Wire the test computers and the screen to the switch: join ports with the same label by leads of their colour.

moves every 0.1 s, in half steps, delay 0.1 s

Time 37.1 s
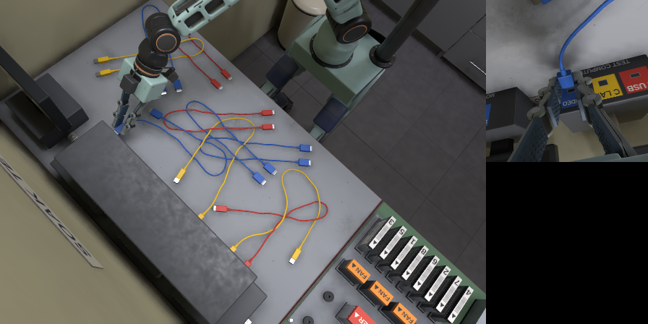C570 R447729353459581458572500430018e549642421

hold
R497502493501500498500
R493502486
R491502484
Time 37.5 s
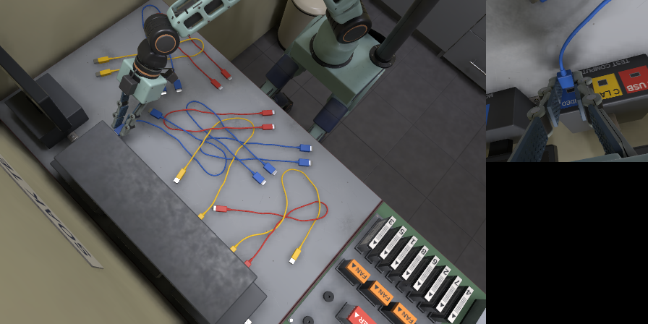C570 R446730352460582459572500430018e548643420

R489498491
R488498492
R491500489
R488500485499500502500
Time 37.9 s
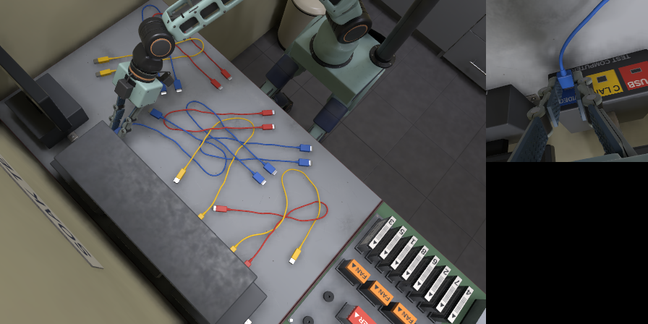C570 R445730350460582459572500430018e546645418

R482500481495500504500
R478502478494500506500
R476502475493500507500
R480500479
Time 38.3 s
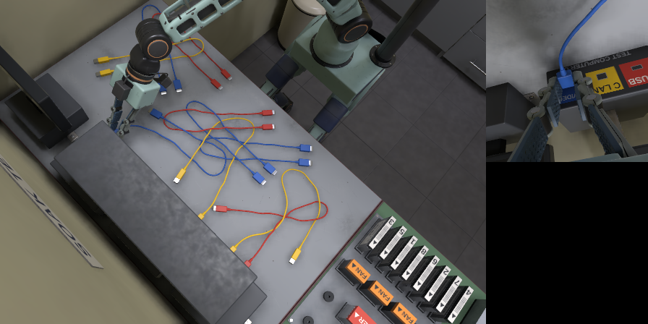C570 R443730349460582458572499430018e545646418

hold
R487500484497502505500
R491500489
R496500492498500503500
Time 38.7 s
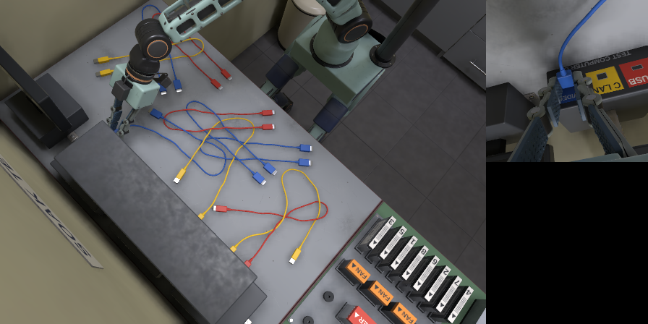C570 R443730349460582459572499430018e545646417

R498500496499500502500
R499500497
hold
hold
R498500496500500500511
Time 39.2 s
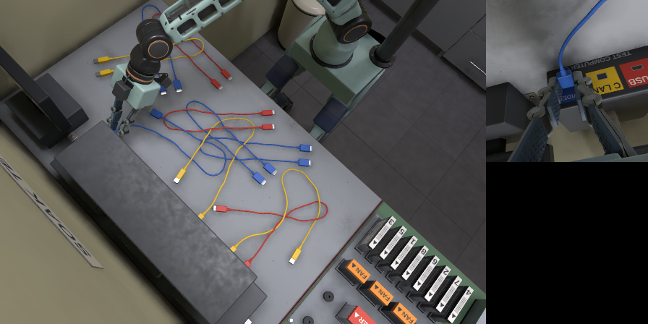C570 R443730349460582459572500430018e545646418

hold
hold
hold
R501498503
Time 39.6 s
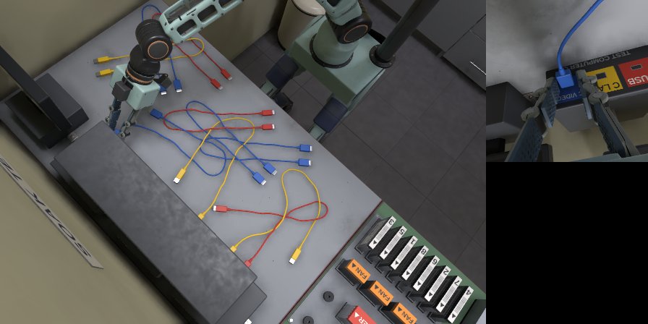C570 R443730349460582459572500430029e545646417

R506490506
R513480516500496500500
R523470530500486500500
R529470550500474500500
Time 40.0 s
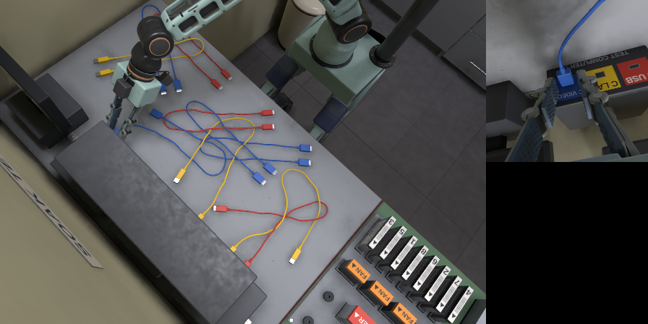C570 R445727350461582458572500431030e547644419

R533476565500460500500
R537484575501450498500
R539486579501444498500
R541488580500442500500
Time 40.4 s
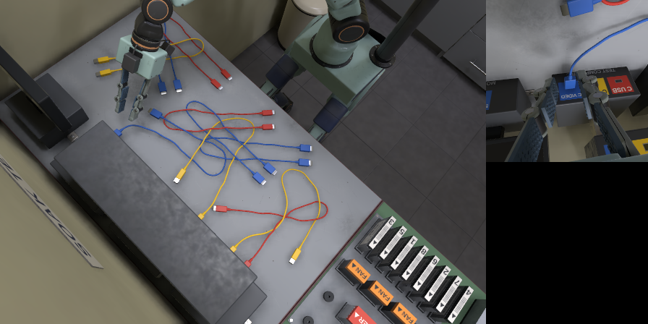C570 R452722363473582449588500453030e548641433

R539490582500442500500
R539490582501440498500
R541490583501440498500
R538496573499446497500
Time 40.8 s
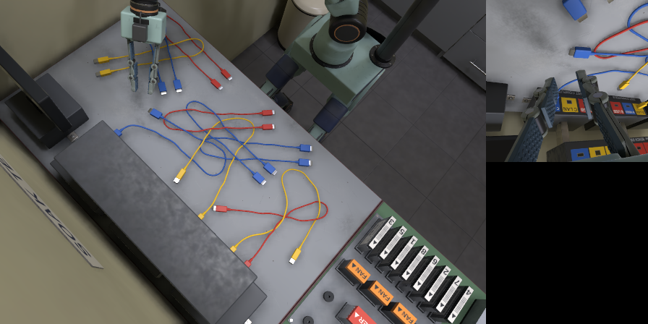C570 R460719381496582443600501494030e545643446

R531506554499456497500
R523516530501470498500
R515518510501484498500
R508514498501494498500
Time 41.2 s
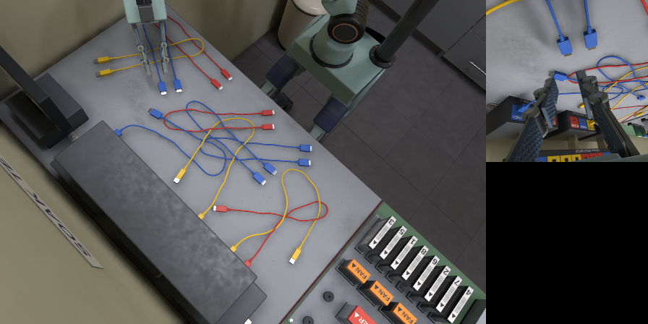C570 R467720393515582444597500526030e541647451

hold
hold
hold
R499514497
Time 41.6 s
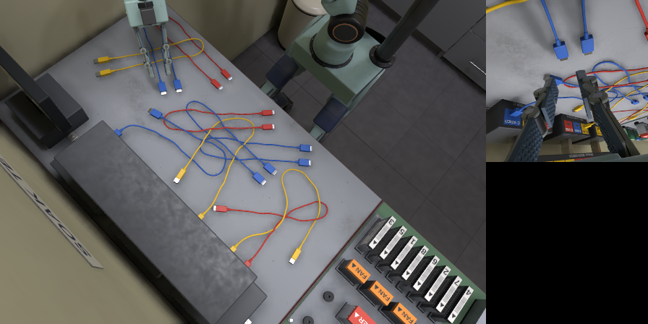C570 R468721392517582445596500529030e541648451

R501530496
R502546494500502500500
R501556496
R499552497
